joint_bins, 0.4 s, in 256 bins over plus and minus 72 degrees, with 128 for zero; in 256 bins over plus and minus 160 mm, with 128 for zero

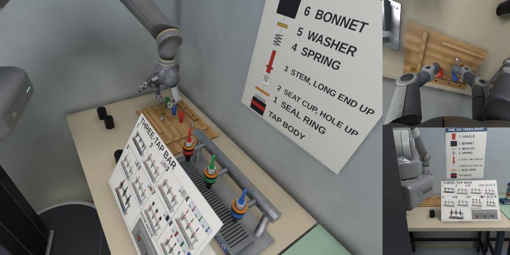R joints -35 47 -21 96 -139 -50 67, 592 211 160, -4 5 -100, -58 81 6, 27, tips 0 -27 176, 30 125 157, 0 24 178, -30 124 158. Torso joints 887. Camera 473 -584 703, 22 73 -65, 97 -24 6

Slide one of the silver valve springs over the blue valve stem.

121 142 132 118 129 134 129 46 128 128 128 128 128 128 128 128 128 128 128 128 128
